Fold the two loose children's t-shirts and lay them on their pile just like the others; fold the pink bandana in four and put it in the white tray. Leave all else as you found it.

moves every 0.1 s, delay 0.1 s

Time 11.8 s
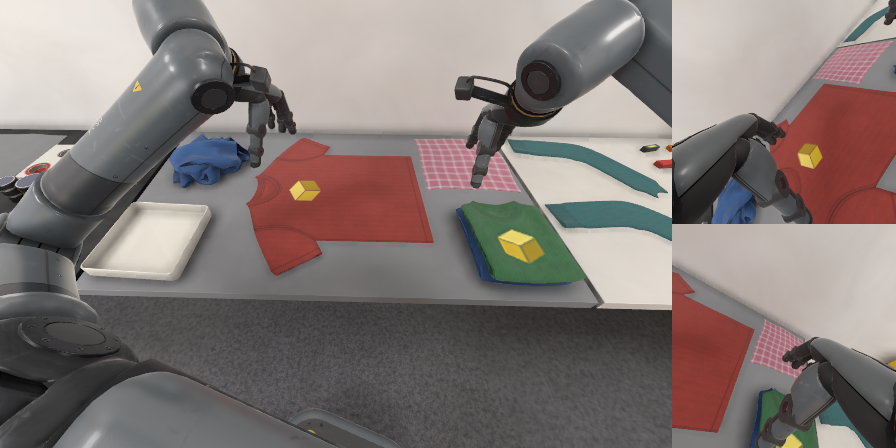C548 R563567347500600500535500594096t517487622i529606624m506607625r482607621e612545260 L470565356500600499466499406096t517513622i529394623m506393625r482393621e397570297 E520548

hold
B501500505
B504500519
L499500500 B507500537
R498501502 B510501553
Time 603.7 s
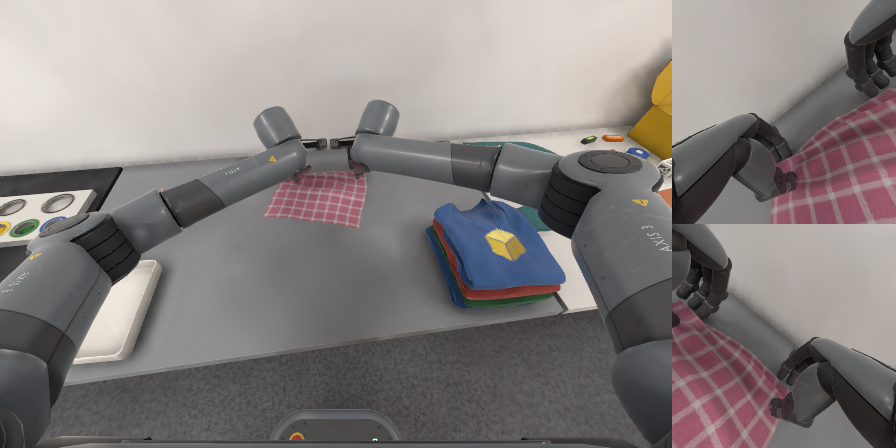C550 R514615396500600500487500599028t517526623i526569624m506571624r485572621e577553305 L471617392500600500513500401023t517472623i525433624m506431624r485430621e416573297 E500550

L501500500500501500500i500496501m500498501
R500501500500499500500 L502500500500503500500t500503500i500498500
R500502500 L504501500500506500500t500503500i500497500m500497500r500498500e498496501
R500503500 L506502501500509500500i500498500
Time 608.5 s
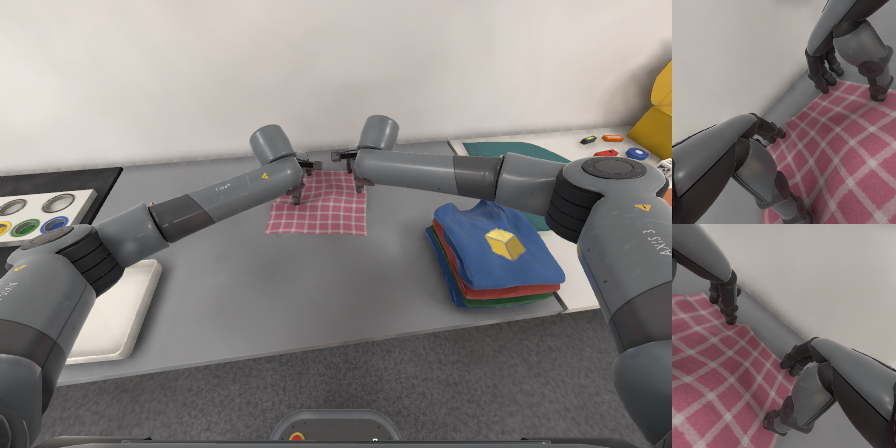C550 R514620393500600500487500599067t517507624i528590625m506590624r484588621e579555304 L475622385500600501489501401096t517514622i529395624m506389624r482394621e410575294 E500550

R500503500m500501500 Lt500499500m500503501
hold
Rm500500501 Li500497499m500504501
R501503500t500501500 Li500496499m500505501
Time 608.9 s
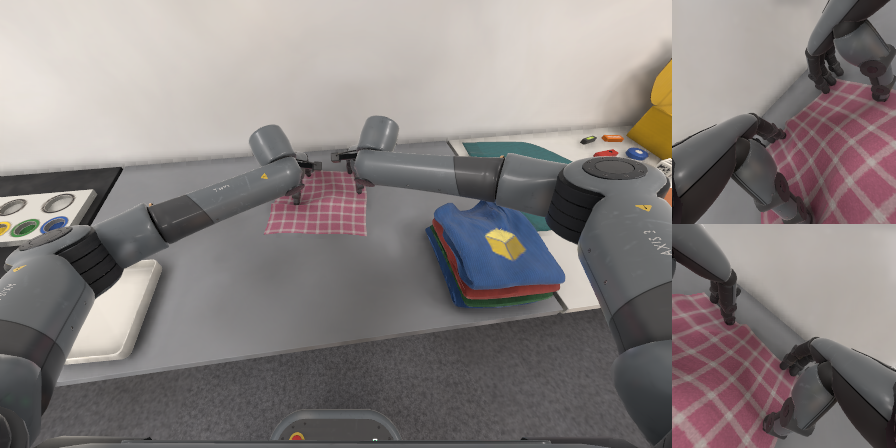C550 R514620393500600501487499599068t517505623i527588624m506590624r484588621e579555304 L475622385500600501489501401096t517513622i529397624m506388624r482393621e410575293 E500550

Rm500499501 Lm500506501
Lm500507501
Lt499500500i500501500
Rm500498500 Li500501500m500506501
L500505500t499499500m500506501
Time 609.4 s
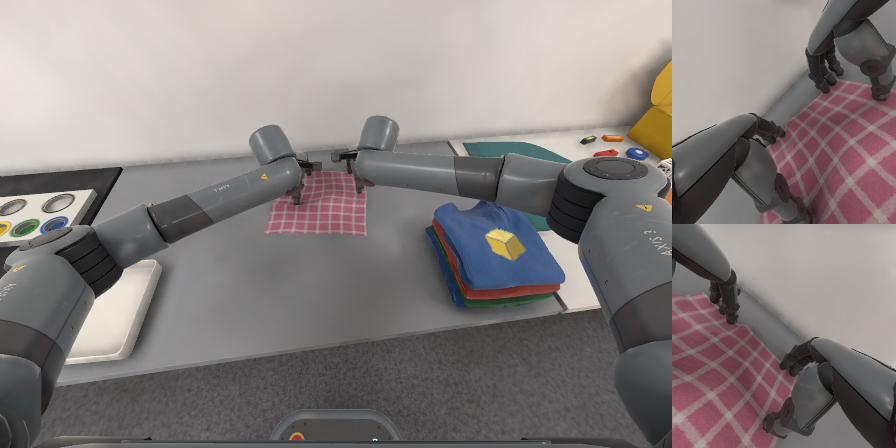C550 R514620393500600501487499599067t517506623i527588624m506590625r484588621e579555304 L475622385500600501489501401096t517513622i529393623m506391624r482393621e410575293 E500550

Rm500498500
Rm500498500 Lt500498500
Lt501498500
Rm500498500 Lt501497501m500505502
Lt501497501
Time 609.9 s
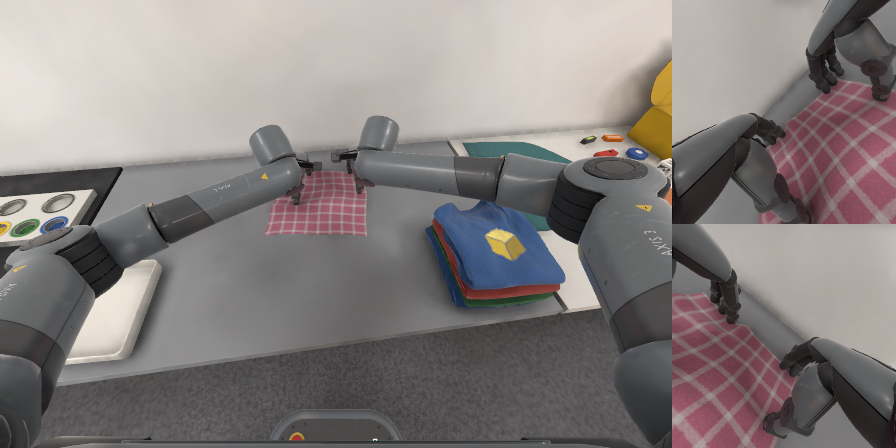C550 R514620393500600501487499599067t517506623i527588624m506589624r484588621e579555304 L475622385500600501489501401096t517511621i529394623m506393624r482393621e410575294 E500550

hold
R500503500
Lm500505501
Rm500498501
Ri500499500
hold
hold
hold
hold
Lt501499500
Rm500499500
hold
hold
Rm500500501 Lm500504501
hold
hold
hold
Rm500501500
Lt500499500
Lm500503501
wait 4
Rm500501500
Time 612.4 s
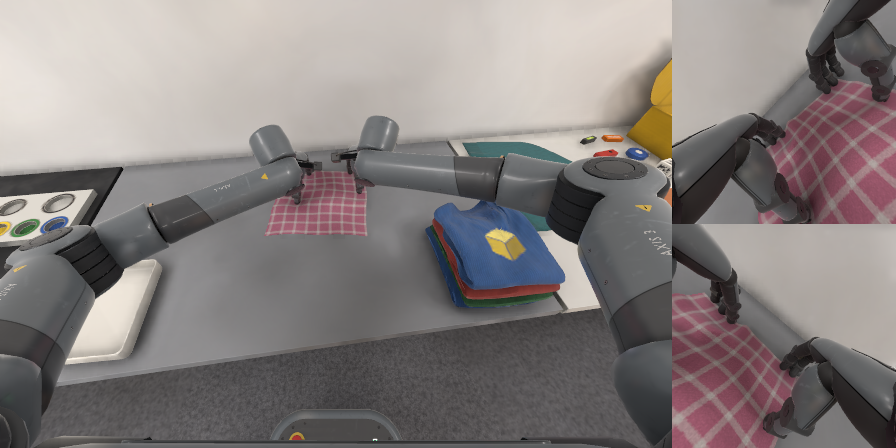C550 R514620393500600501487499599066t517506623i527588624m506588624r484588621e579555304 L475622385500600502489502401096t517508622i529394623m506393625r482393621e410575294 E500550

hold
hold
hold
hold
Lt499500500
hold
Lm500503501
hold
Rm500501501
hold
hold
hold
Lt501500500
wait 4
R500500500 L499502499t500496502i500502501m500506501r500503500
R500496500r500499500 L499498499t500495502i500504502m500509501r500505500
R500491501 L500492500t499500501i500502501m500507500r500502500
R501486501i500499500m500499499 L500486500t499501501i500504501m500507500r500503500
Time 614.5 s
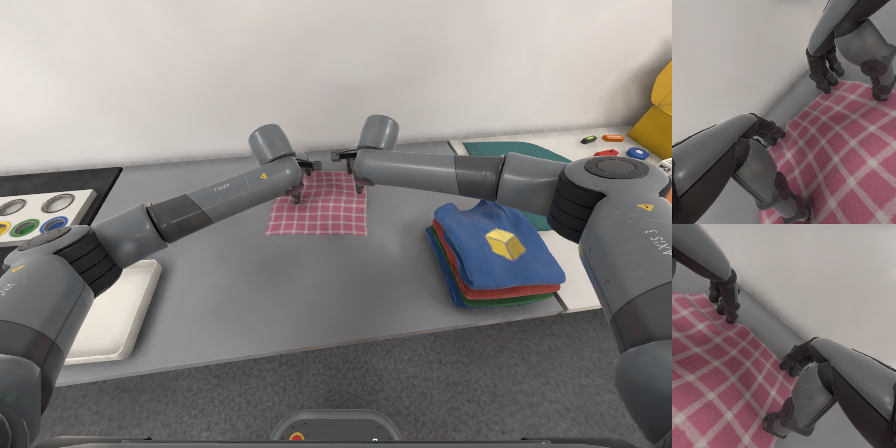C550 R514620392500600500487500599066t517506623i527588624m506589625r484588621e579554304 L475622385500600501489501401093t518506623i529395624m506397625r482396621e410575293 E500550

R501484500m500498499 L500483500t499502500m500500499
R500485499t500502500i500498500m500497499r500498500 L500484499t500498500i500501500m500501500r500503500
R499489498t500505500i500497500m500499500 L499488499t500499500i500498499r500504500
R500493496500501500500t501510500i500495500m500498500r500497500 L498492497500499500500t500492502i500499500m500503500r501506500
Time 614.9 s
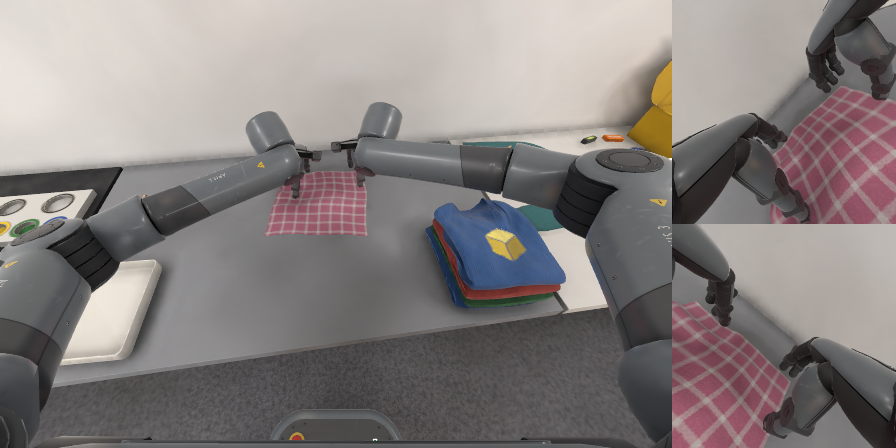C550 R514613392500600500487500599065t517506623i527587624m506587624r484587621e580552304 L475615385500600500489500401087t517507624i528403626m506402625r483399621e409572294 E500550

R500495492500502500500t500503500i500498500m500499500 L497495493t500498500i500496499m500502500r500502500
R500495488500502500500t500508500i500495500m500496500r500497500 L496495489500498500500t500496500i500501499m500504500r500505500
R499495484t500498500i500499500 L494495487t500500499i500505499m500504500r500504500
R499496481499502500500t500499500i500498500m500498500r500497500e509495496 L493496485500499501500t500499499i499507499m500504500r500505500
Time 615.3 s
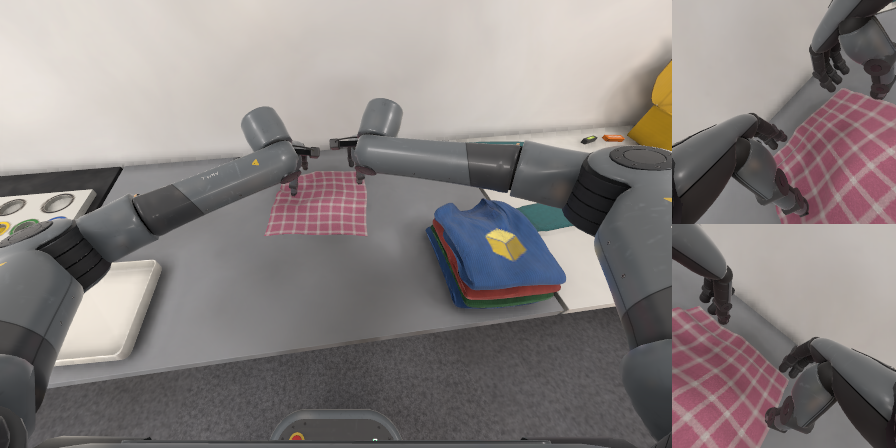C550 R514611390500600500488500599055t517512623i527583624m506586624r484585621e583551303 L474613383500600500490500400082t517502625i528402626m506404625r483403621e407572293 E500550

R499497480t500498500m500498500e509495496 L492497483499498500500t500498500m500505500r500505500
R499497479500501500500t500501500i500498500m500498500r500498500e511495495 L492497482t500494500i500505499m500505500r500505500
R499498477500501500500t500504500m500499500r500498500 L492499480499499500500t500496500i500502500m500505500r500505500
R500497477500502500500t500511499i500494500m500498500r500497500 L493498481500499501500t500495500i500503500m500505500r500505500
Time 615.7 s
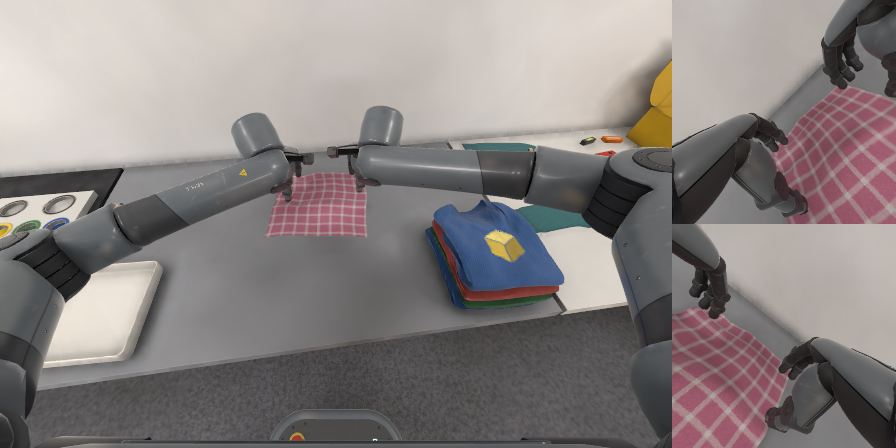C550 R513610380500600500491500600052t517513623i527581624m506582624r484581621e587549301 L470612375500600500493500400072t517499624i527410625m506410625r484410621e401572289 E500550

R499498477499502500500t500501500i500499500m500500501 L493498482500498501500i500503500m500505500r500505500
R499500477t500508500i500495500m500496500r500497500 L494499481t500494500m500505500r500505500e488496490
R499500478500502499500t500498501i500499500m500498500 L494500481499499500500t500497500i500503500m500504500r500504500
R499501478500502500500t500502500i500498500r500497500 L494501482499499500500t500495500i500503500m500505500r500505500
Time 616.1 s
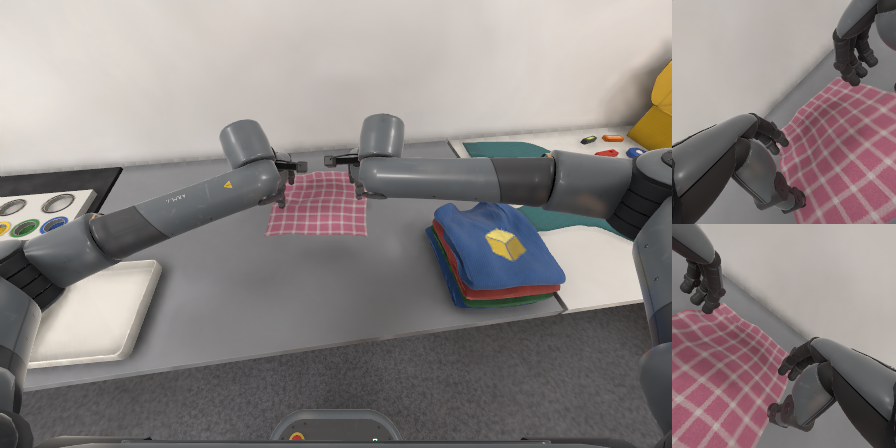C550 R513609370500600499493501600044t517518623i526577624m506581625r485579621e592548298 L467611366499600500495500400062t517494624i527414625m506416625r484416621e396571284 E500550

R499502476499502500500t501510498i499494499m500496499 L495502481500498500500i500503500
R500502475499502500500t500501500i500498500m500495500r500497500 L496502480t499494500i499506500m500505500r500505500
R499503475500502500500t500504500i500498500m500498500 L495503479499499500500t499497500i500504500
R499504476500502500500t499496501m500499501e507500495 L495504480499499500500t500494500i500504500m500505500r500505500
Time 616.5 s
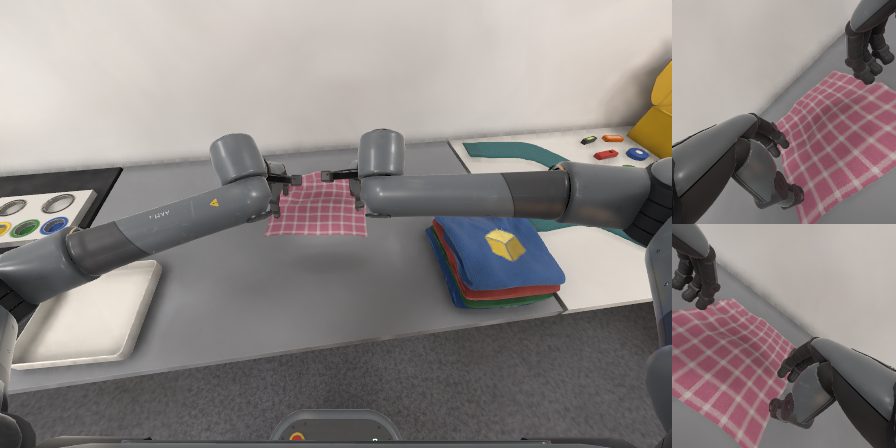C550 R512609361500600499496501600034t517524623i526573624m506577624r485576621e595549296 L465611359500600500497500400054t517490624i527417625m506421625r484420621e391572279 E500550

R499506478t500499500r500498500e503499498 L496506483500498500500t500496500i500505500
R499507482500502500500t500505499i500497500m500498500r500498500 L498507485i499506500m500504500r500504500
R500508488t500499500i500501500m500499499 L499508490t500496500i499506500
R500509492t500504500i500498500m500498500 L499509494t500495500
